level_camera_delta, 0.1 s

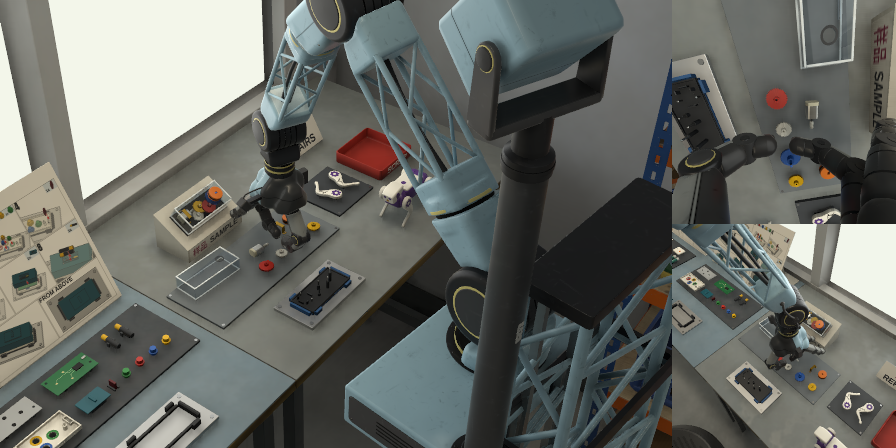R -95 1383 1654, -1 100 0, -63 -1 78, 13, tips 0 -20 158, 30 120 161, 0 17 160, -30 120 161. Camera 2237, 1 63 78, 100 -1 0

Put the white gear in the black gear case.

R500506501500500500501t500500500i500504496m500500500r500504496
